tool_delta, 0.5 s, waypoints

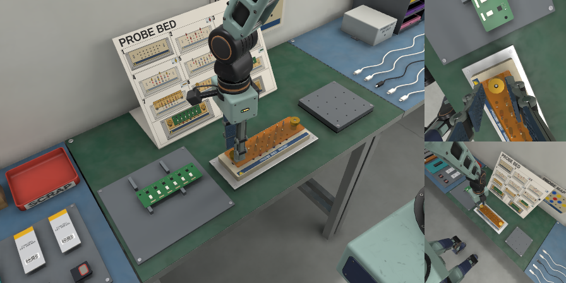R 24 603 552, 1 100 0, -41 0 91, 35. Base. Camera 690, -4 72 69, 100 5 0

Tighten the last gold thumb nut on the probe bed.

R500500509499500373500 B500500500
